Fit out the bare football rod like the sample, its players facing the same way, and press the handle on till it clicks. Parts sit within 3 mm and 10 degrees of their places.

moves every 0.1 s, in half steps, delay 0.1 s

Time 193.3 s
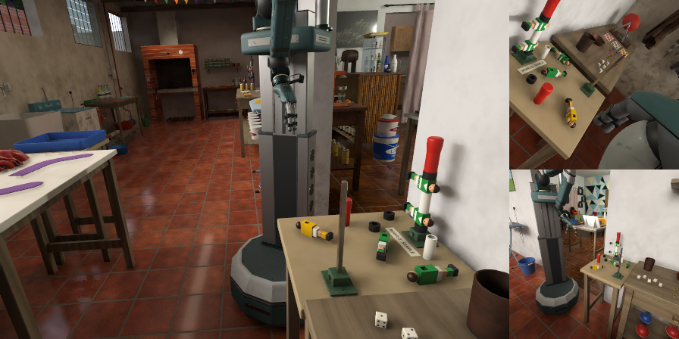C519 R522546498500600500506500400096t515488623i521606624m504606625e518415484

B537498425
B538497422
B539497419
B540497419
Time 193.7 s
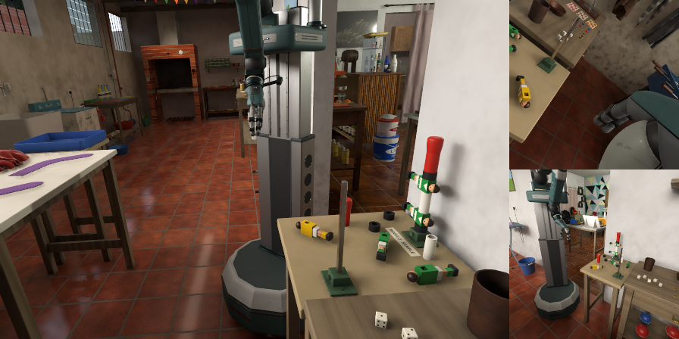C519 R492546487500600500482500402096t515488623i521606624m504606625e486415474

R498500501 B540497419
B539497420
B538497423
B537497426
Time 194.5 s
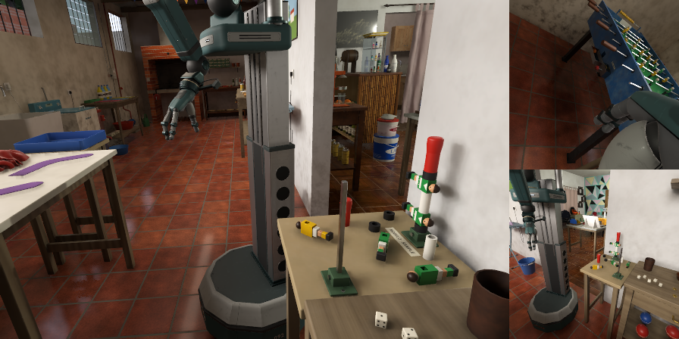C519 R433546485500600500441500419096t515488623i521606624m504606625e423415477

B522498457
B517499466
B513499475
R504498500 B509499483
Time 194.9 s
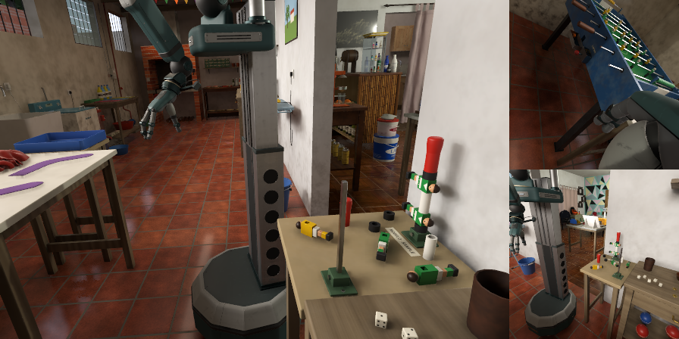C519 R419546489500600500433500426096t515488623i521606624m504606625e407415482

B504499491
B502499499
B503499506
B506499513
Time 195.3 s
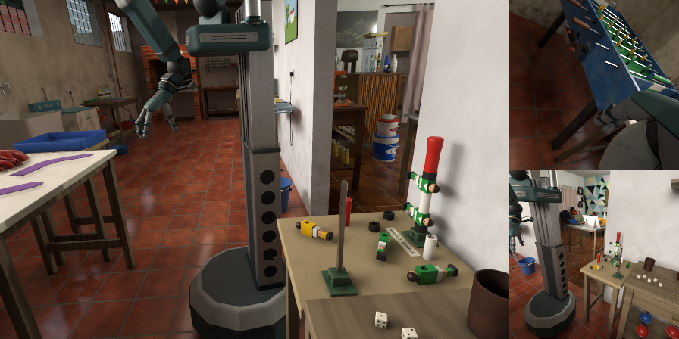C519 R417546489500600500432500426096t515488623i521606624m504606625e405415482

B509499520
B512499527
B515500534
R502500499 B518500540
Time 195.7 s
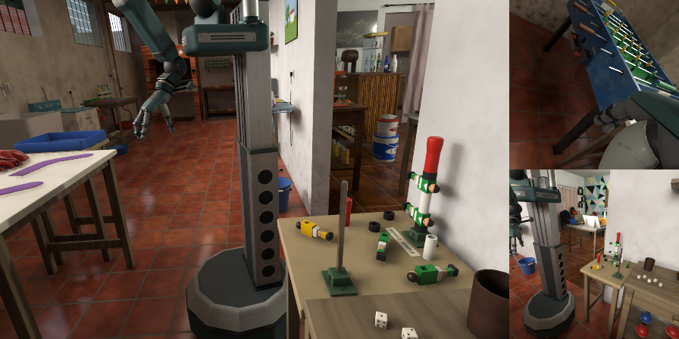C519 R417546484500600500438500422096t515488623i521606624m504606625e405415476

B521500545
B523500552
B526501559
B528501565
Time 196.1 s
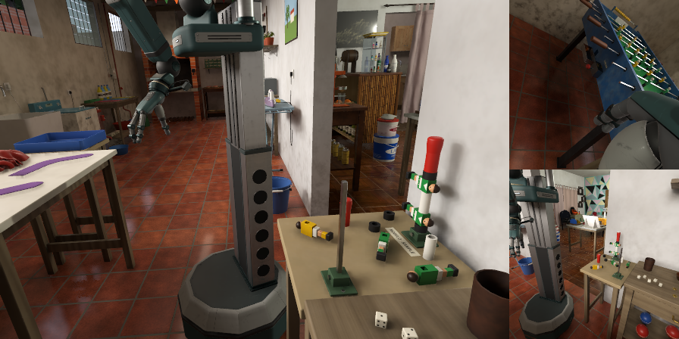C519 R416546474500600500449500414096t515488623i521606624m504606625e406415464

B530502569
B532502574
B534503576
B536503579
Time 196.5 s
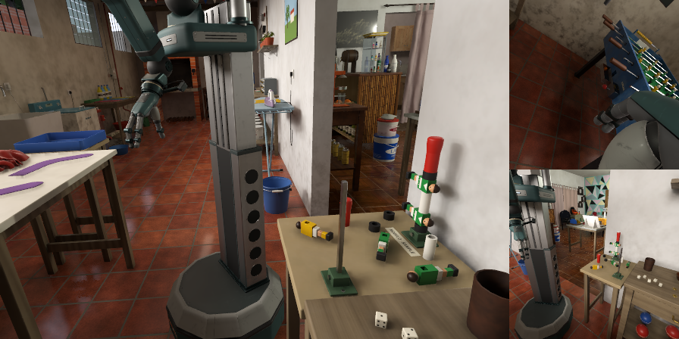C519 R419546459500600500468500405096t515488623i521606624m504606625e411415447

R502500499 B538503581
B538504583
B539504585
B540504585
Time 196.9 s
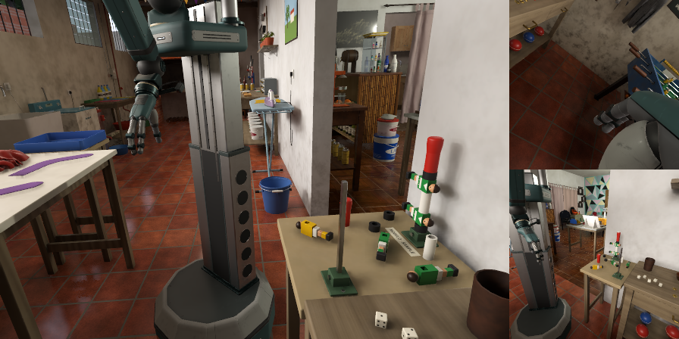C519 R426546442501600500492500400096t515488623i521606624m504606625e421415429

B541504585
B541504586
B541504585
B541504584
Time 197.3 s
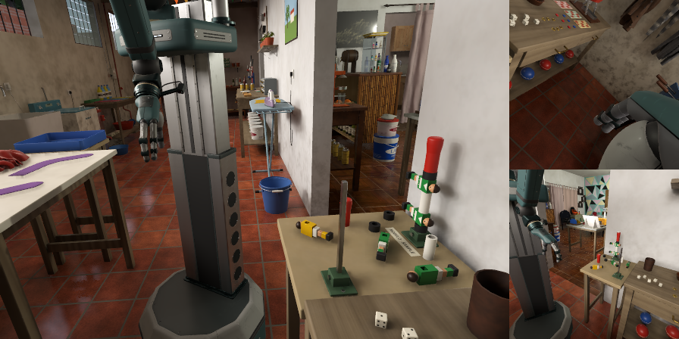C519 R438546427501600500518500402096t515488623i521606624m504606625e436415413

B541504582
B540504581
B539504579
B538504576
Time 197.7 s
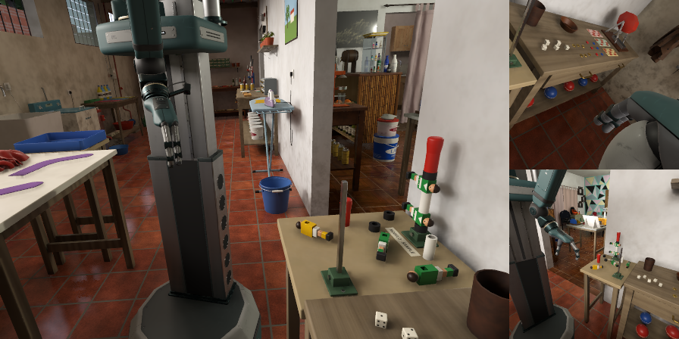C519 R452546415500600500542500409096t515488623i521606624m504606625e455415401

B537504573
R500500500 B535504570
B534503566
B532503562
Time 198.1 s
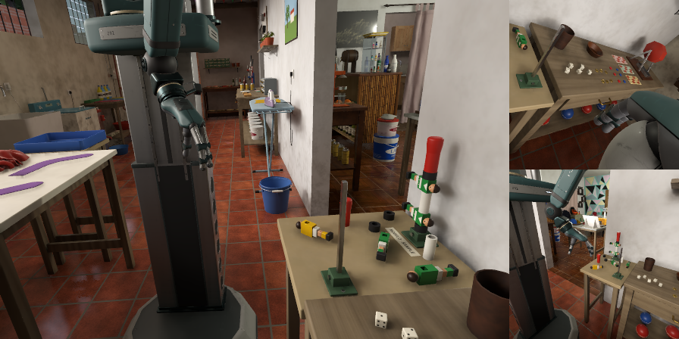C519 R468546408500600500562500421096t515488623i521606624m504606625e473415395

B530503559
B527503555
B525502550
B523502544
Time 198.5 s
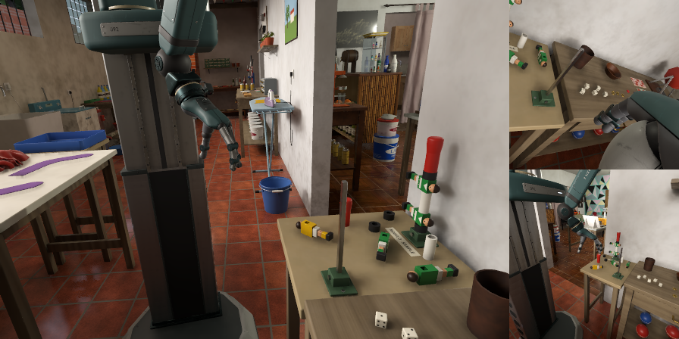C519 R481546405500600500575500434096t515488623i521606624m504606625e488415393

B521502540
B517502534
B515502528
R498500501 B512502523
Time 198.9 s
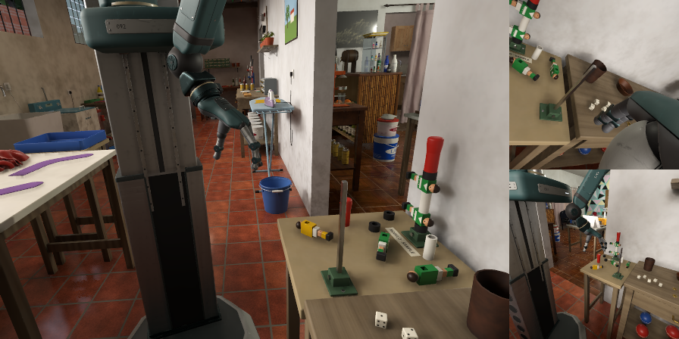C519 R490546404500600500582500443096t515488623i521606624m504606625e498415393

B509502517
R499500498 B506501512
B503501507
hold
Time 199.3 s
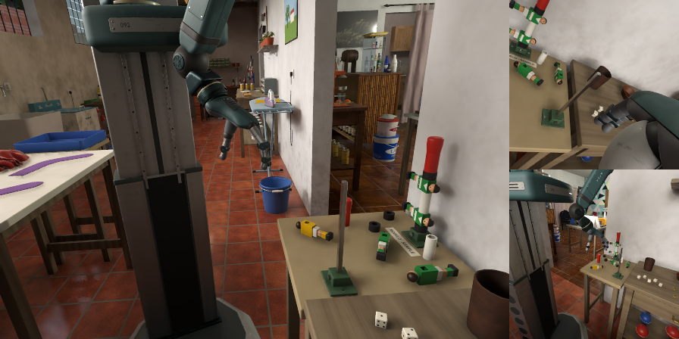C519 R492546403500600500584500446096t515488623i521606624m504606625e502415393

hold
B500500500
R500506500
R500516500e500514500
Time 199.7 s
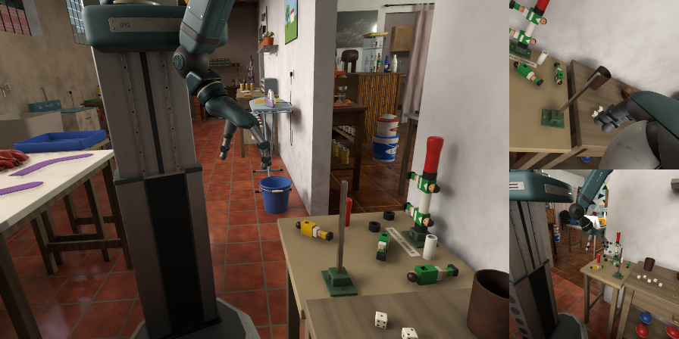C519 R492546403500600500584500446096t515488623i521606624m504606625e502416393

R500526500e498524501
R500534500e498534501
R500542500e502544499
R500550500e504552498
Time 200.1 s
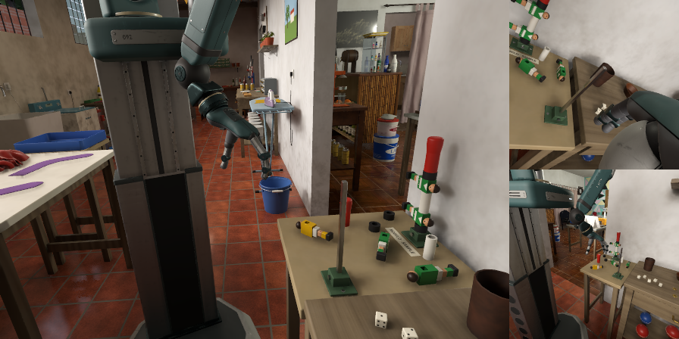C519 R492554403500600500584500446096t515488623i521606624m504606625e502424393

R500548500e502550499
R500546500e500546500
R500542500e500542500
R499542498e500542500
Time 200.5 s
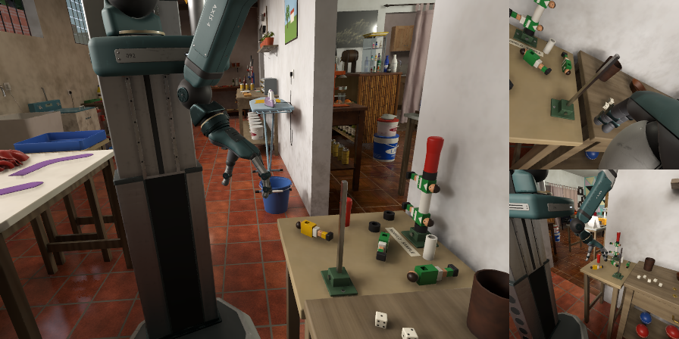C519 R492565403500600500584500446096t515488623i521606624m504606625e502434393

R499542498e500542500
R500542500e500542500
R500538500e500538500
R500536500e500536500
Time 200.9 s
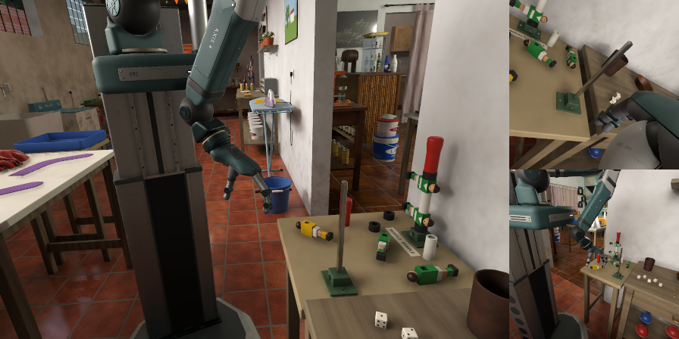C519 R492574403500600500584500446096t515488623i521606624m504606625e502444393

R500534500e500534500
R498534501e500534500
R498538501e500538500
R500542500e500542500
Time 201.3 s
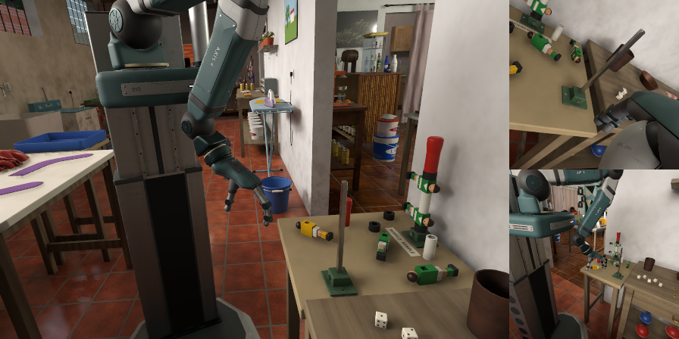C519 R492582403500600500584500446096t515488623i521606624m504606625e502452393

R500540500e500540500
R500538500e500538500
R500538500e500536500
R500534500e498534501
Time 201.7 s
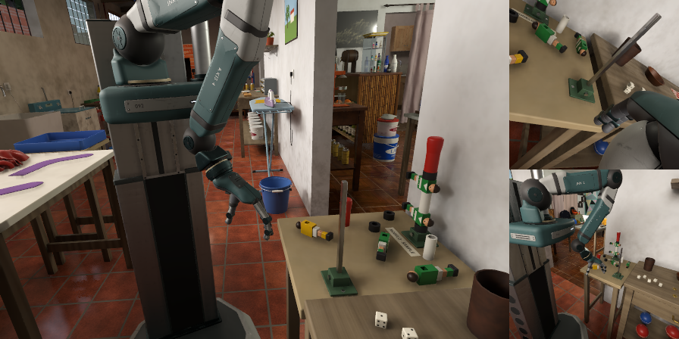C519 R492591403500600500584500446096t515488623i521606624m504606625e502461393

R500526500e496524502
R500516500e496514502
hold
hold
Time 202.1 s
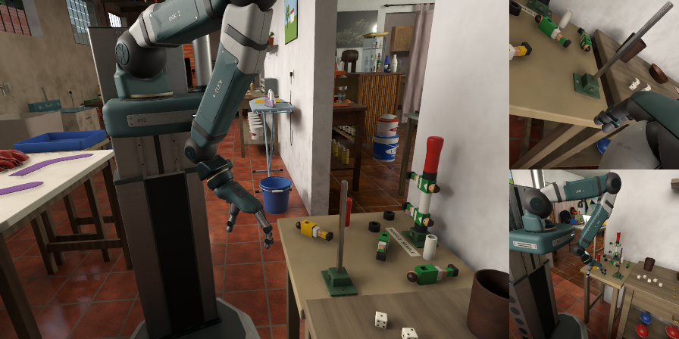C519 R492594403500600500584500446096t515488623i521606624m504606625e501464393

hold
hold
hold
R513498504498494501500t500508501i500493501m500492500
R530496510496486500500t500512501i500488501m500488500
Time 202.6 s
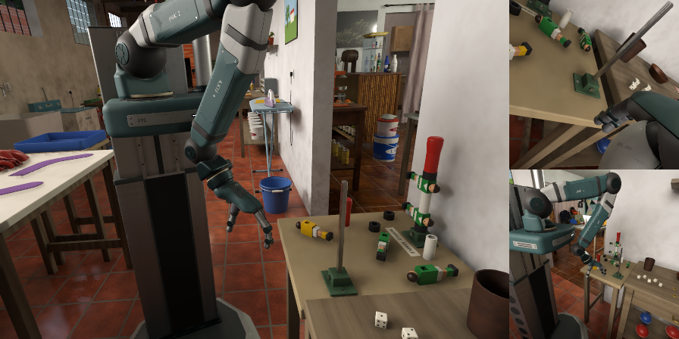C519 R493594403500600500584500446096t515488623i521605624m504606625e502463394

R546492515493478499500t500512501i500486501m500488500
R559490519491472500500t500512500i500489500m500488500
R569488526491468500500t500512500i500489500m500488500
R577486528490468498500t500513500i500489500m500488500
